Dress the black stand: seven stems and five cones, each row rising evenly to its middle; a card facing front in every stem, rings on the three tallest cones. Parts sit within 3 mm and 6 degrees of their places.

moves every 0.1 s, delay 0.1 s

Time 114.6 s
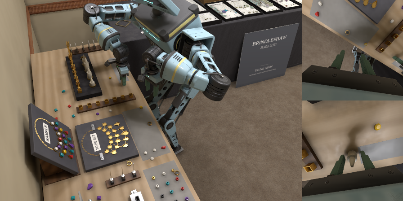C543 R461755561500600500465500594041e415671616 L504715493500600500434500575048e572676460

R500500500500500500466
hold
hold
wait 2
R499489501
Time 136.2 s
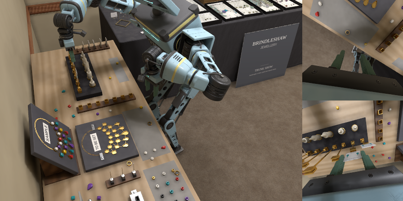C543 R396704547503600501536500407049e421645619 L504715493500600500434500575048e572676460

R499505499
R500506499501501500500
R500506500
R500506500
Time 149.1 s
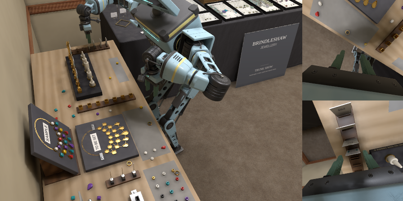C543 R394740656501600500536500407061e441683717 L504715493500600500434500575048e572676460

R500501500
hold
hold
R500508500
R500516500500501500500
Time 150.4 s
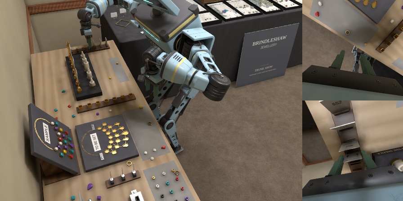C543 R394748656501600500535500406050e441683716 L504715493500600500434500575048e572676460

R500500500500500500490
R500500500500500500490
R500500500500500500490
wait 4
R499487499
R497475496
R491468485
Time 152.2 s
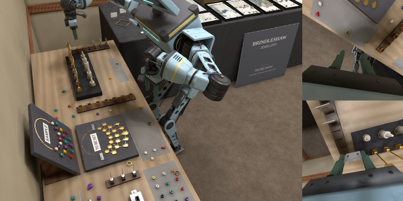C543 R377716629502600501535500406049e420662689 L504715493500600500434500575048e572676460

R482481471500500500500
R487495481
R493508490
R497512496
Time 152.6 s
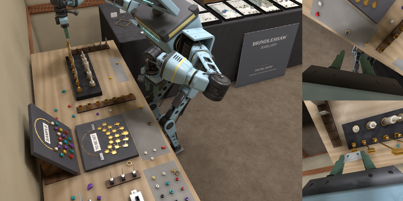C543 R370710618502600501535501407049e416659678 L504715493500600500434500575048e572676460

R499509499
R500505500
R500503500
hold
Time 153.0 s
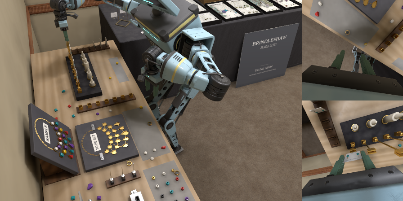C543 R370714617502600501535500407049e415660678 L504715493500600500434500575048e572676460

hold
hold
R500501500
R499504500500500499500
R499506500
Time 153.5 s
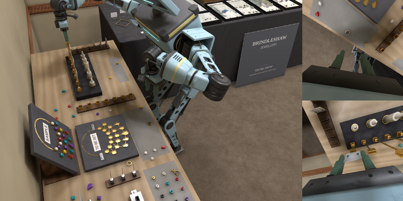C543 R370715617502600501535500407049e415661678 L504715493500600500434500575048e572676460

R499506499
R500505499
R500506500
R500506500
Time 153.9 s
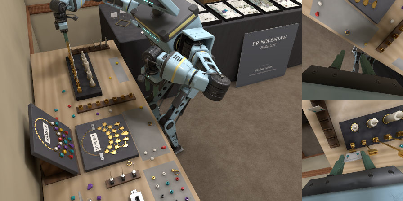C543 R370717617503600501536500407049e415662678 L504715493500600500434500575048e572676460

R500506500
R500506500
R500505500
R500503500
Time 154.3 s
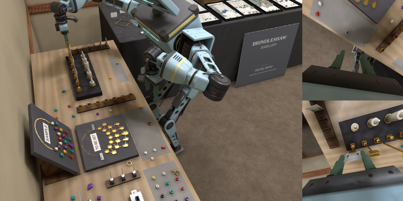C543 R370720617503600501536500407049e414663678 L504715493500600500434500575048e572676460

hold
hold
R500501500501500500512
hold
hold
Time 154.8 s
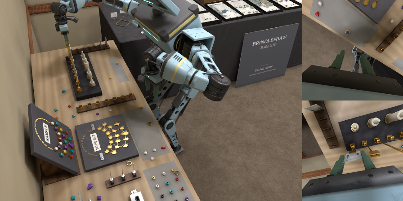C543 R370720617503600502536501407061e414663678 L504715493500600500434500575048e572676460

hold
R500494500
R500482500e502491499
R502473502e504487501
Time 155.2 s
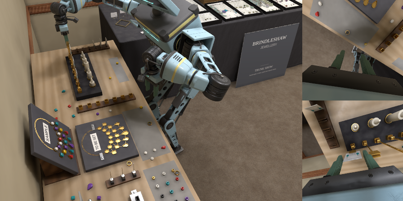C543 R370718617503600502535501407061e415661677 L504715493500600500434500575048e572676460

R505473506
R511484515
R520500526499500500500
R526515535
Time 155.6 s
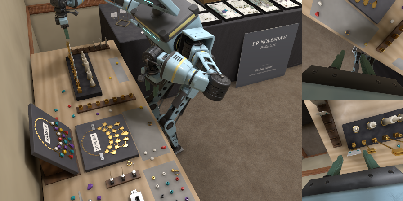C543 R373709621502600502535501407061e418660685 L504715493500600500434500575048e572676460

R529524538
R530528537500500501500
R530529537
R530529538
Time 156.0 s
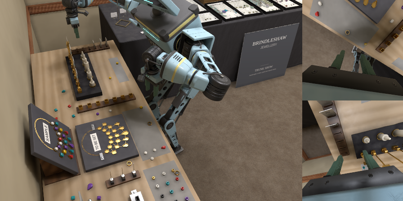C543 R386720637501600501536500407061e428671704 L504715493500600500434500575048e572676460

R529528538500500500500
R528528536
R526526533
R521523526500500500500
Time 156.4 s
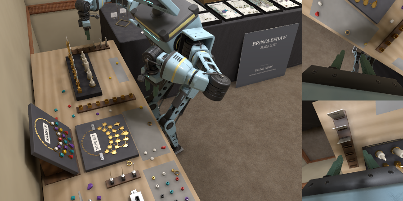C543 R398732653501600501536500407061e443683718 L504715493500600500434500575048e572676460

R512520515
R504516505
R500511501
R500506500
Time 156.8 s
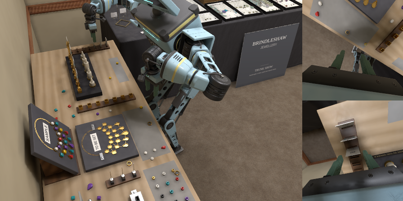C543 R403740659501600500536500407061e448686721 L504715493500600500434500575048e572676460

hold
hold
hold
R499508500
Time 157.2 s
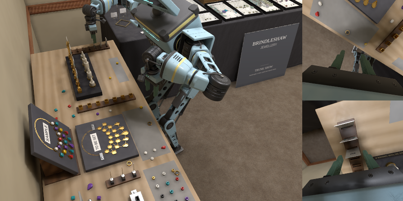C543 R403740659501600501536500407061e448686721 L504715493500600500434500575048e572676460

R499516500
R499518500500500499500
R499514499
R500508500
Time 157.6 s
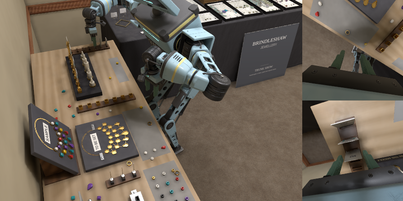C543 R402747659502600501536500407061e447686720 L504715493500600500434500575048e572676460

hold
hold
R500500500500500500460
R500500500500500500460
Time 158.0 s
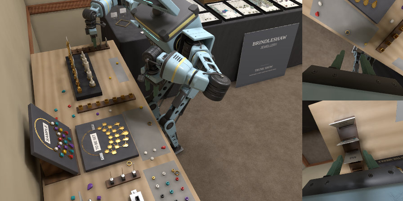C543 R402748659501600501536500407054e447686721 L504715493500600500434500575048e572676460

R500500500500500500460
R500500500500500500490
R500500500500500500490
R500500500500500500490
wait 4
R499487498
R498474495500497500500
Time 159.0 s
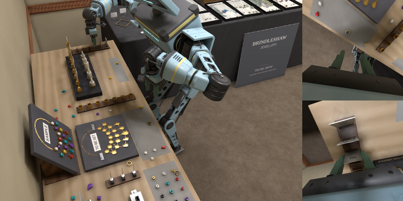C543 R402747659502600501536500407049e447686720 L504715493500600500434500575048e572676460

R494470487500483501500
R490473480500467501500
R488477476500459500500
R488479475500457500500
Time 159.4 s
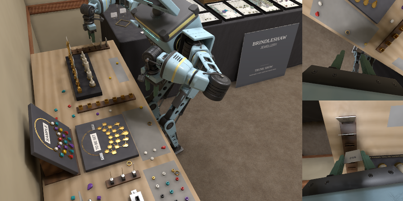C543 R399735653500600501564500423049e440681716 L504715493500600500434500575048e572676460

R488480475499457501500
R488479475499456501500e480482482 Le500500499
R488480475500456501500e481481479
R488480475500457501500e482482479
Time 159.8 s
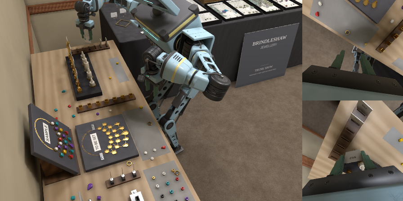C543 R394726642500600500597500478049e431674708 L504715493500600500434500575048e572676460

R488480476499457500500e483485479 Le500499499
R488478476499457500500e485483479
R488480476499457500500
R488481475500457500500
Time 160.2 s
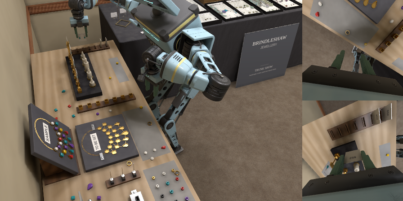C543 R389717631501600499591500541049e424667698 L504715493500600500434500575048e572676460

R489480475500457500500
R489480476500457500500
R488479476499457501500e489487475
R488480476500457500500e490486473
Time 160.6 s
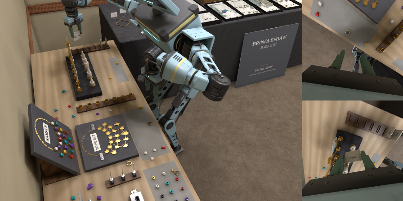C543 R384710622502600499555499583049e420664690 L504715493500600500434500575048e572676460

R488480476500456500500e490487471
R488482475500457500500
R489485476500462500500
R489491478500469500500
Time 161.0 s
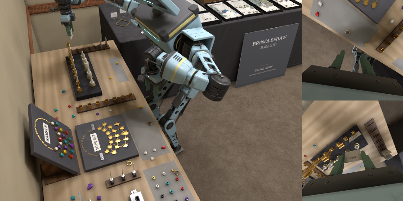C543 R379700610503600500487500599049e415658674 L504715493500600500434500575048e572676460

R491501482500481501500
R494511488
R497512494
R499509498
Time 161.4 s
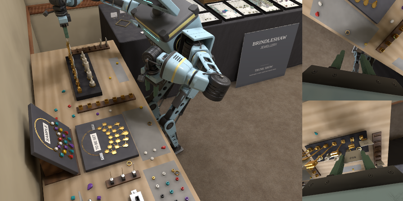C543 R376701603502600501465500593049e413658669 L504715493500600500434500575048e572676460

R500506500
hold
R500501500
hold
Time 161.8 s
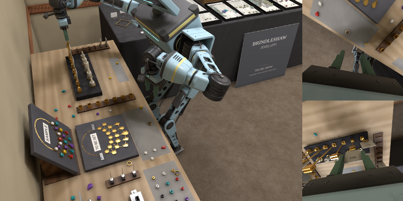C543 R375704603502600501465500594049e412659668 L504715493500600500434500575048e572676460

hold
R499501500
R499503500
R498505500501499500500
R498506500
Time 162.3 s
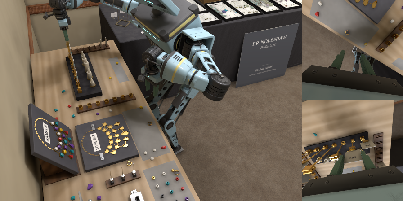C543 R375705603502600502464499593049e412660668 L504715493500600500434500575048e572676460

R499506500
R500506500
R500506500
R500506500
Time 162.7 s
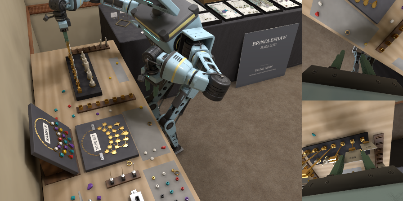C543 R374708603502600502464499593049e412661668 L504715493500600500434500575048e572676460

R500505500
R500505500
R500504500
hold
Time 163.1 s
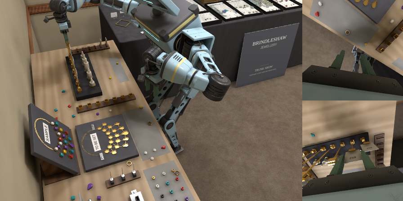C543 R374710603502600502464499593049e412662668 L504715493500600500434500575048e572676460

hold
R500500500500500500512
hold
hold
hold
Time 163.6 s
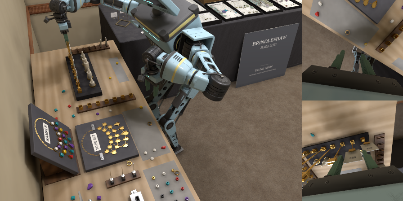C543 R374710603502600502464499593061e412662668 L504715493500600500434500575048e572676460

hold
R500491500e502492499
R500478500
R503471503
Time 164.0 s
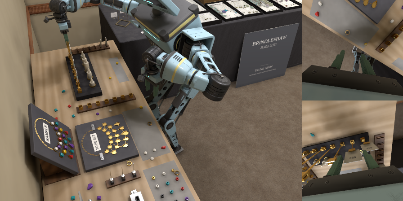C543 R374707603502600502464499593061e412659668 L504715493500600500434500575048e572676460

R506474508
R512487519
R519503530
R524516538500501500500
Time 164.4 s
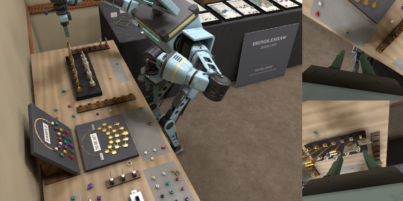C543 R378699608502600502464499593061e415658676 L504715493500600500434500575048e572676460

R525523539
R525527539
R526528539500500500500e522519543
R526528539
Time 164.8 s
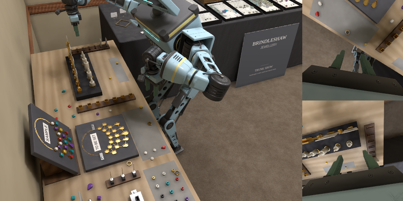C543 R389709625502600502465499594061e423667696 L504715493500600500434500575048e572676460

R526527540499500500500
R525527539
R525527539500500500500
R525528539
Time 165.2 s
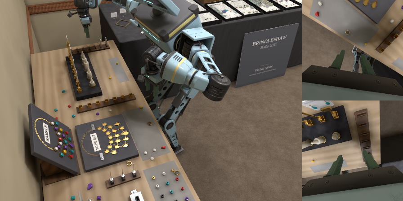C543 R400721642501600500465500594061e436678712 L504715493500600500434500575048e572676460

R525527539500500500500
R524526537
R522524534500500501500e542525520
R515521523e531517514
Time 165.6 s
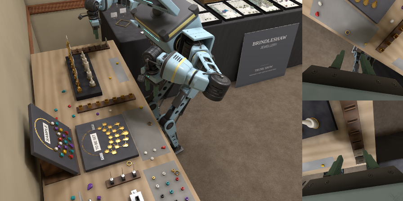C543 R411733659500600500465500594061e455688724 L504715493500600500434500575048e572676460

R507519510e515509505
R502514503e504503501
R499508500
R500505501
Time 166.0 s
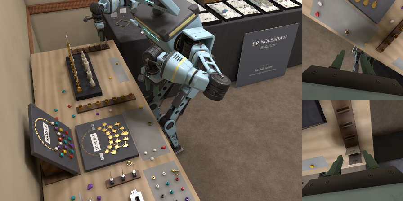C543 R414740663500600500465500594061e459691726 L504715493500600500434500575048e572677460

R500501500
hold
hold
R498508499501501498500
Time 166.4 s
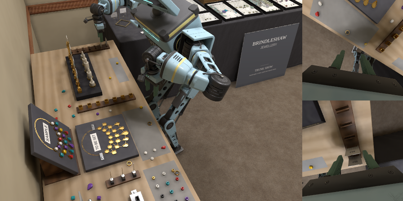C543 R414740664500600500465500594061e459691726 L504715493500600500434500575048e572676460

R496516499503501497500
R497518500
R499514500
R500508500
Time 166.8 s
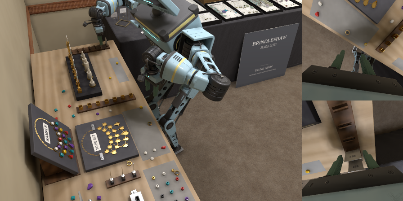C543 R413747663503600503465498594061e456689725 L504715493500600500434500575048e572676460

hold
hold
R500500500500500500460
R500500500500500500460
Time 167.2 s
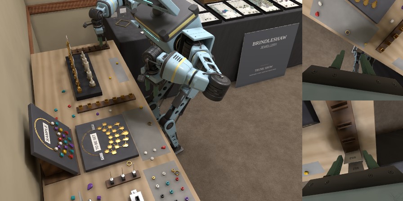C543 R413748663502600503465498594058e456689725 L504715493500600500434500575048e572676460

R500500500500500500460
R500500500500500500490
R500500500500500500490
R500500500500500500490
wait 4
R500487499
R498474495
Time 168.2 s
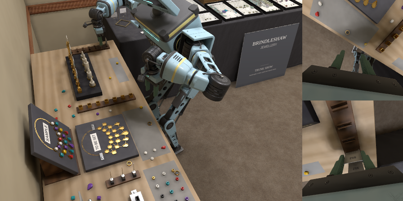C543 R413747663503600503465498594049e456689725 L504715493500600500434500575048e572676460

R492468482
R486467469
R483467461
R482467459
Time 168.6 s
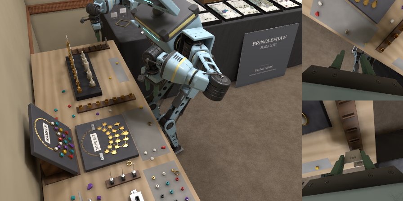C543 R409733654502600503465498594049e443682718 L504715493500600500434500575048e572676460

R481467458499500500500
R482468458e466474466
R482469458e470471465
R481468458
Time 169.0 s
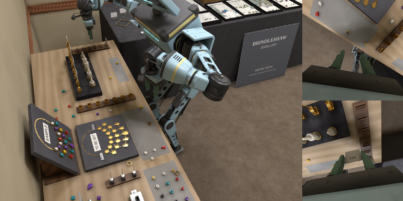C543 R401719636503600503465499594049e428671703 L504715493500600500434500575048e572677460

R481467458499499500500
R482468458
R482469458
R481468457
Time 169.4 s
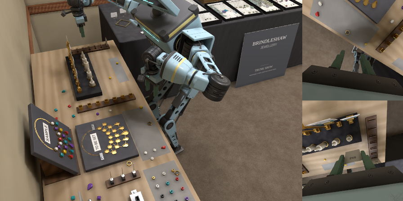C543 R394707620503600502465499594049e420663690 L504715493500600500434500575048e572677460

R481468458e489476455
R482469458499500501500
R482474459
R483484463
